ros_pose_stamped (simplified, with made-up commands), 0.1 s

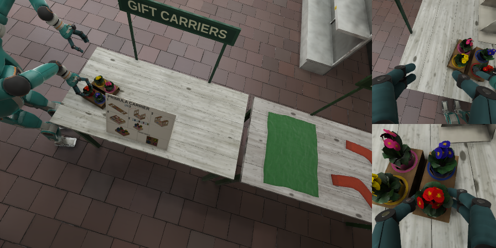R 507 34 76, 52 -14 -84, -27 -96 0, 51, tips 0 -35 145, 12 32 146, -12 34 146. L 494 272 240, 54 -7 -84, -13 -99 0, 72, tips 0 45 145, 12 -44 147, -12 -44 147. Base. Camera 1032 -656 1240, 12 37 -92, 99 -1 12
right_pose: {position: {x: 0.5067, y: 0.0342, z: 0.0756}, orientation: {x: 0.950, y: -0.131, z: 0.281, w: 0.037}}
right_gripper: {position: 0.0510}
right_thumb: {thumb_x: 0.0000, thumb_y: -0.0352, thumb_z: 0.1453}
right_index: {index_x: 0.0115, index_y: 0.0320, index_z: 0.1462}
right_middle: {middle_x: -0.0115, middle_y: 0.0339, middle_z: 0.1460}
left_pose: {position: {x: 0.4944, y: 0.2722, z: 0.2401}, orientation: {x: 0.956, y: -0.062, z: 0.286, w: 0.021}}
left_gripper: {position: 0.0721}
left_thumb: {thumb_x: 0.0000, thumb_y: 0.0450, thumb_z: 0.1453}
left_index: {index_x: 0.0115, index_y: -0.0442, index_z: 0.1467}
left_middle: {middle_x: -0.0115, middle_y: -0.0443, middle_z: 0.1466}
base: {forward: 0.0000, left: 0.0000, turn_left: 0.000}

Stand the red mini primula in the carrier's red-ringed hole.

right_pose: {position: {x: 0.5058, y: 0.0338, z: 0.0686}, orientation: {x: 0.950, y: -0.131, z: 0.280, w: 0.036}}
right_gripper: {position: 0.0361}
right_thumb: {thumb_x: 0.0000, thumb_y: -0.0259, thumb_z: 0.1433}
right_index: {index_x: 0.0115, index_y: 0.0268, index_z: 0.1451}
right_middle: {middle_x: -0.0115, middle_y: 0.0260, middle_z: 0.1453}
left_pose: {position: {x: 0.4942, y: 0.2721, z: 0.2405}, orientation: {x: 0.956, y: -0.062, z: 0.287, w: 0.021}}
left_gripper: {position: 0.0727}
left_thumb: {thumb_x: 0.0000, thumb_y: 0.0453, thumb_z: 0.1453}
left_index: {index_x: 0.0115, index_y: -0.0446, index_z: 0.1467}
left_middle: {middle_x: -0.0115, middle_y: -0.0446, middle_z: 0.1467}
base: {forward: -0.0001, left: -0.0001, turn_left: 0.000}
